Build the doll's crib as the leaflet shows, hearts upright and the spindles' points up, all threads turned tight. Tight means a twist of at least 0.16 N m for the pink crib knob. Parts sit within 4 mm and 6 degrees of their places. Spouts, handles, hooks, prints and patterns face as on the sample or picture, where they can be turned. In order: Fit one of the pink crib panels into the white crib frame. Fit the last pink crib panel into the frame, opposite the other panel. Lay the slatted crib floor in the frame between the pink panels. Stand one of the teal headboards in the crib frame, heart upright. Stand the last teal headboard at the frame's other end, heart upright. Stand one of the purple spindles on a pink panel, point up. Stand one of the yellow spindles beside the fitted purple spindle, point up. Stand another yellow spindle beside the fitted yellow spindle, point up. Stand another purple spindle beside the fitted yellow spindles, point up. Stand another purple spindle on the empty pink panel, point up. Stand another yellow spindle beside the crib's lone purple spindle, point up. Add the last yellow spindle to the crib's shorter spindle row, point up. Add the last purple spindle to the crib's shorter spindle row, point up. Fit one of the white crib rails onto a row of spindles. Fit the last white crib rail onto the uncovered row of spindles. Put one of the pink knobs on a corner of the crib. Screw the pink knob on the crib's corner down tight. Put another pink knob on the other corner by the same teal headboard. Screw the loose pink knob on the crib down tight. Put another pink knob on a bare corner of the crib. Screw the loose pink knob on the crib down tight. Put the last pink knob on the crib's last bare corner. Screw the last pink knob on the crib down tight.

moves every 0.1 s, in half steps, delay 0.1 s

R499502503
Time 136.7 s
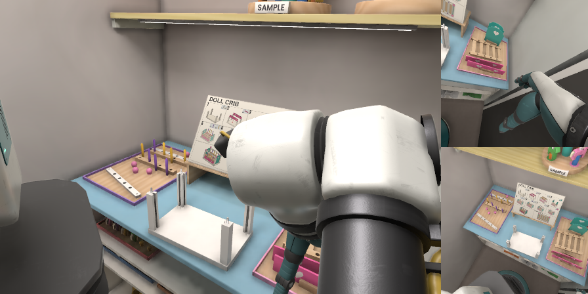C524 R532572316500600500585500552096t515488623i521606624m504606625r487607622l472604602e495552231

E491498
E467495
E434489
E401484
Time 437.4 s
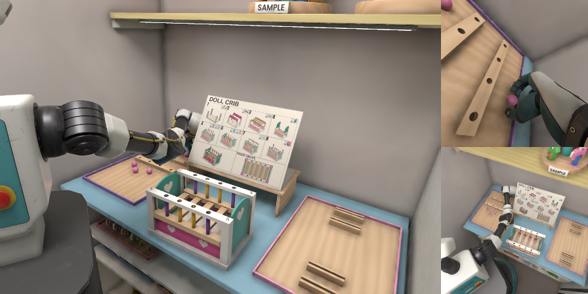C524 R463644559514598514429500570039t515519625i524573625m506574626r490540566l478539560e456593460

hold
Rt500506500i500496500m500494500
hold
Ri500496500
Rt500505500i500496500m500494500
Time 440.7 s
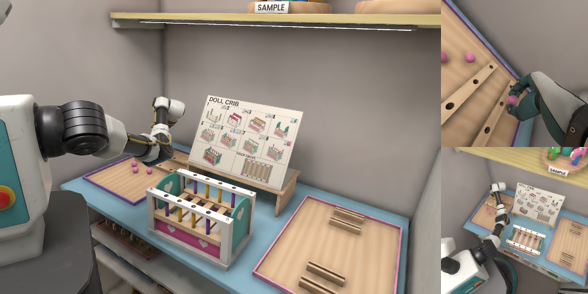C524 R430632553510599514410503543019t515528624i523560625m506563625r490543556l478542551e447598461

R447506464500478502500
R473504479t500511497
R490502490
hold
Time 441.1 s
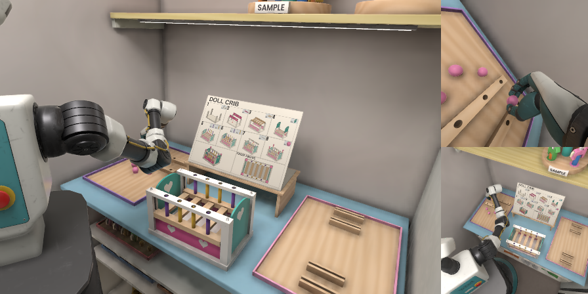C524 R423633549508599515406502534019t515528624i523560625m506563625r490543556l478542551e446601459

Rt501510498
hold
R500496498
R500486498e498486500
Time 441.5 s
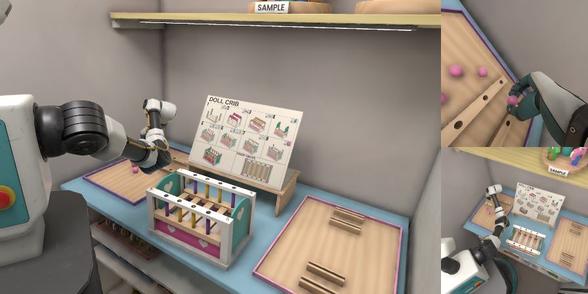C524 R423633549507599515406502534019t515528624i523560625m506563625r490543556l478542551e446601459

R500472498e496470500
R500458498e494454498
R498452496e492448498
R498442498e494442500
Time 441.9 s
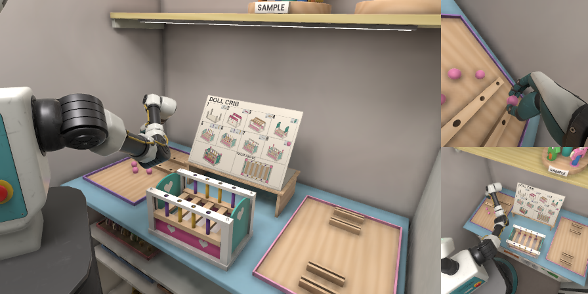C524 R423625549507599515406502534019t515528624i523560625m506563625r490543556l478542551e445594459

R500448498e494444500
R500452498e494446498
R500458496e494448498
R498456498e494448498
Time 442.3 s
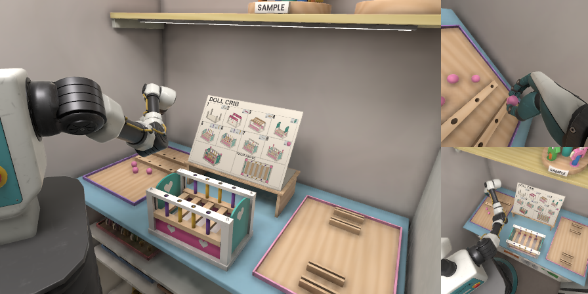C524 R423615549507599515406502534019t515528624i523560625m506563625r490543556l478542551e444583459

R498460498e494450498
R498462498e494450498
R500460498e496448498
R500456498e496446498
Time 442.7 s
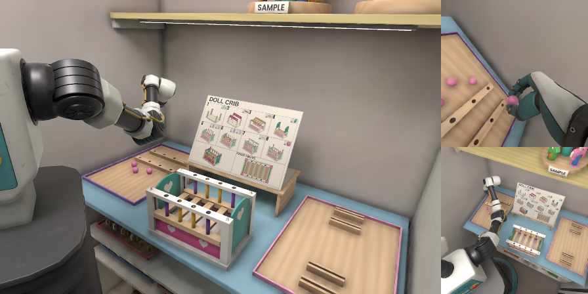C524 R423607549507599515406502534019t515528624i523560625m506563625r490543556l478542551e443573459

R500456498t501511497i500495499e496446498
R498456496e496448498
R498456496e496448498
R498458496e496448498
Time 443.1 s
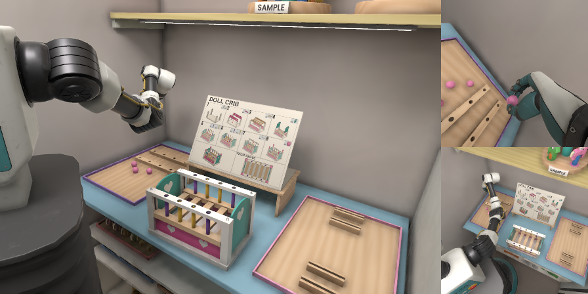C524 R423598549507599515406502534019t515528624i524560626m506563625r490543556l478542551e442563458

R500456498e496446500
R500456498e496446500
R500460498e496448500
R498472496e496454498
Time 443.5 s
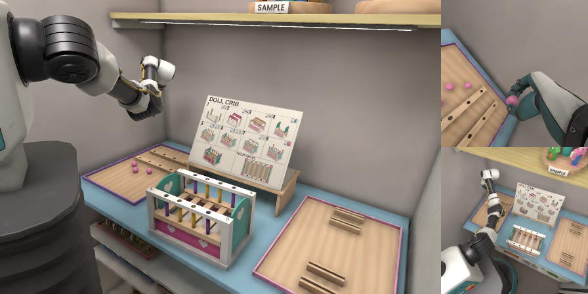C524 R423589549507599515406502534019t515528624i524560626m506563625r490543556l478542551e441553458

R498484498
hold
hold
hold
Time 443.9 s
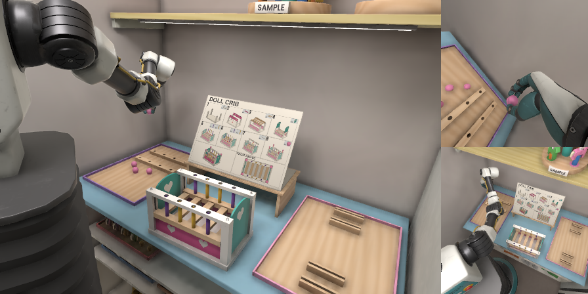C524 R423588549507599515406502534019t515528624i524560626m506563625r490543556l478542551e441549458

hold
hold
hold
B494500499
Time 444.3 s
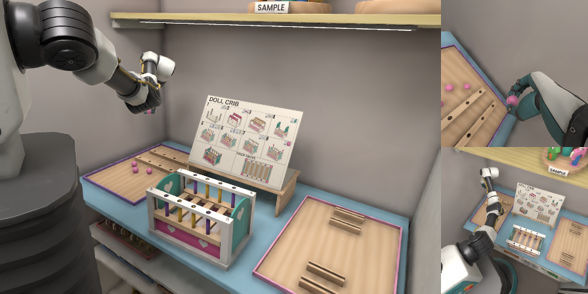C524 R423587549507599515406502534019t515528624i524560626m506563625r490543556l478542551e441549458

B484499497
B472498494
Rt502511498 B461497491
B450496489
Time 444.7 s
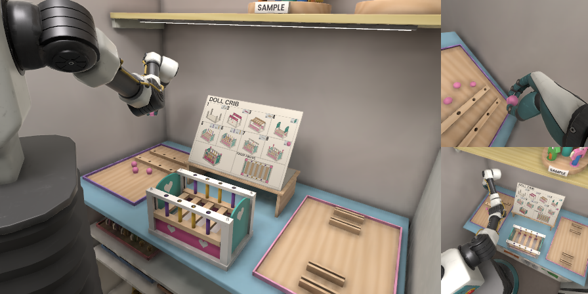C524 R431587540508599514407502536019t515528624i524560626m506563625r490543556l478542551e448550448

B442496488
B438496487
B434496486
B434496486
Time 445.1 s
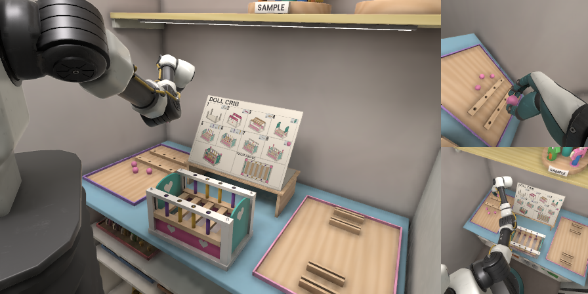C524 R451587515508599514408502539019t515528624i524560626m506563625r490543556l478542551e464549423

B435496486
B439495486
R498500498 B445496488
B453497490
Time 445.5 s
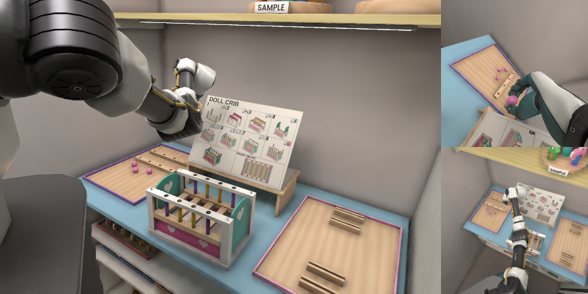C524 R470587489508599514410502543019t515528624i524560626m506563625r490543556l478542551e479549398

B463497492
B475498494
B487499497
hold
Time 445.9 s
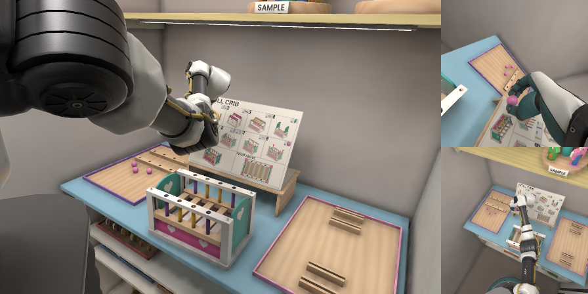C524 R478587477509599514410502544019t515528624i524560626m506563625r490543556l478542551e486550386

hold
hold
hold
hold
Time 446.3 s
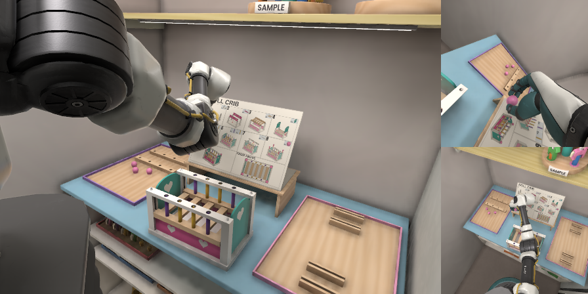C524 R478587479509599514410502544019t515528624i524560626m506563625r490543556l478542551e486549386

hold
hold
R495502497500498500500
R483504482500492500500
R469506466500482500500
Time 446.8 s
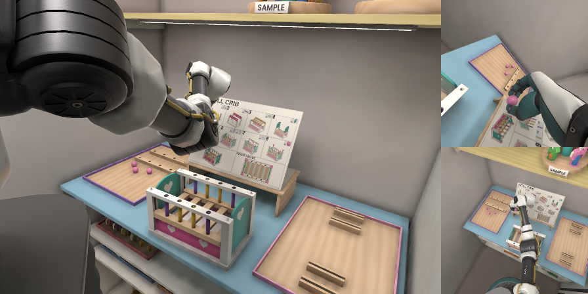C524 R478587478509599514410502543019t515528624i524560626m506563625r490543556l478542551e486550385

R459510443502472500500
R461514427504466499500
R475524411504464501500t501512497
R491532408504464501500t502513496i498494498m499493498
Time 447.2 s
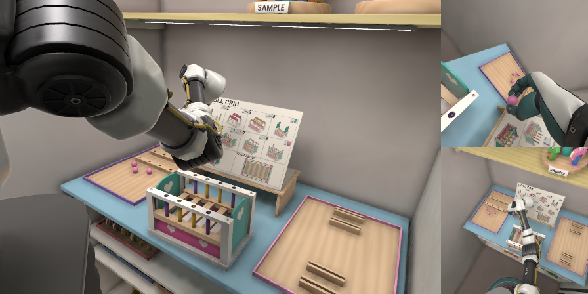C524 R470589467506598517403502526019t515528624i524560626m506563625r490543556l478542551e492559377

R503540425502472502500t502515495i498493497m499492497
R504544447500480502500t502516495
R502540469500490502500
R502532484500494502500t501510498i499494499m500495498
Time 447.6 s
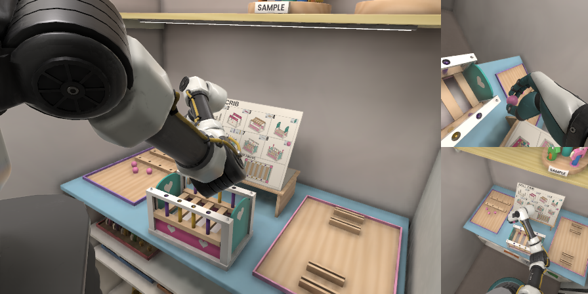C524 R470597454502598520400501509018t516529624i524560625m506563625r490543556l478542551e500563368

R501528492
R499524496t500510498
Rt500511497
R498506498
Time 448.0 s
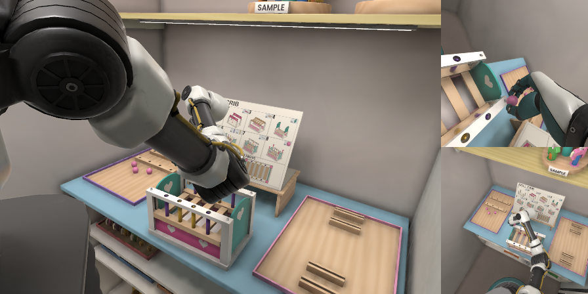C524 R471602453501598520400500507019t516528624i524560626m506563625r490543556l478542551e500564366

hold
hold
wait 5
R500502500
hold
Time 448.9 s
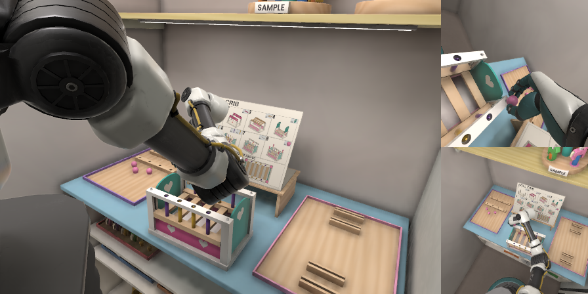C524 R471602453501598520400500507019t515528624i524560626m506563625r490543556l478542551e500564366

hold
R498500500
hold
hold
hold
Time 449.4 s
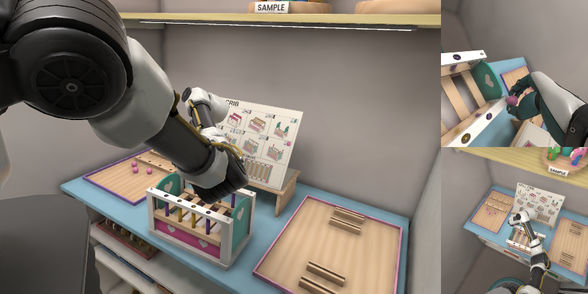C524 R471602453501598520400500507019t515528624i524560626m506563625r490543556l478542551e500564367

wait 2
R497506496
R495510495
R495512495
R497510496
R500510498
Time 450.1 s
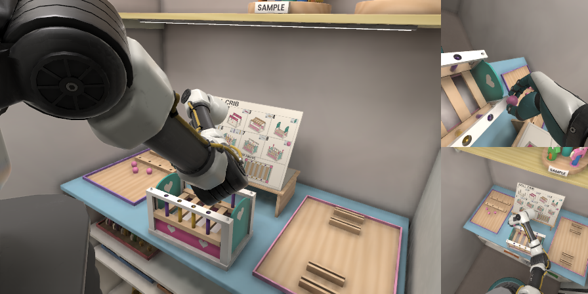C524 R470604453501598520400500507019t515528624i524560626m506563625r490543556l478542551e499565366

R498510498
R498508498
hold
Rt500512497i499495498
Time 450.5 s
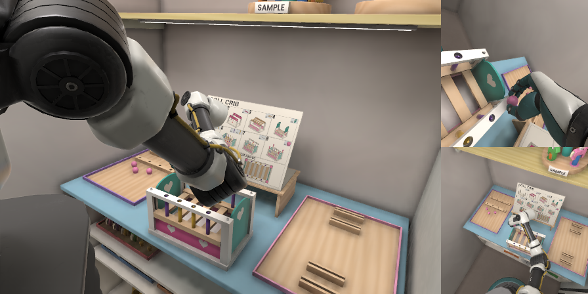C524 R470605453501598520400500507019t515528624i524560626m506563625r490543556l478542551e499565366

Rt501514497i499494498m500494498
Rt501515496m500493498
R498502498500508500500t501516495i499493497m500493497
R498502498500524500500
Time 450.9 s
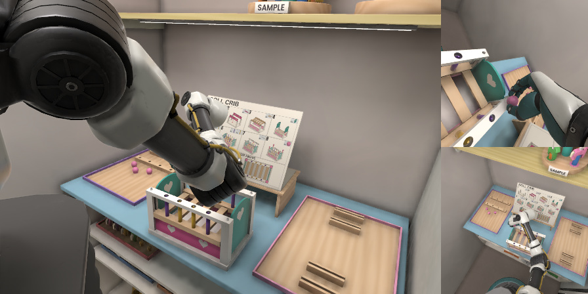C524 R470605453501598520400500509018t514528624i524559625m506563625r490543556l478542551e499565366

R498502498500536498500
R498502498500542498500
R496500499500542500500
R496500499502542500500
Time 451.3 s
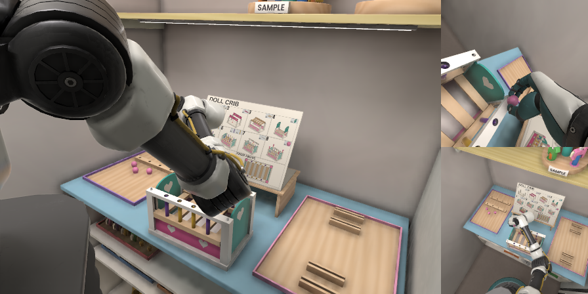C524 R470605453507598518406500534018t513529624i524559625m506563625r490543556l478542551e501568360

R496500499502542500500
R496502499500544500500t503515496
R496500501500544500500
R496500501500542498500
